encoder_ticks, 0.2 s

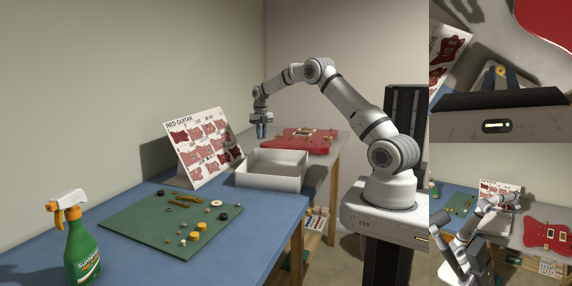R joints 112 45 67 0 68 -166, -192 -618 122, 0 0 -100, -80 59 0, 20. Torso joints 513. Base. Camera 1085 126 501, -74 -62 -26, -63 78 -5
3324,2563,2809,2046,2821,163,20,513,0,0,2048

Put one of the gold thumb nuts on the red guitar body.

3325,2563,2808,2047,2822,162,14,513,-26,0,2045
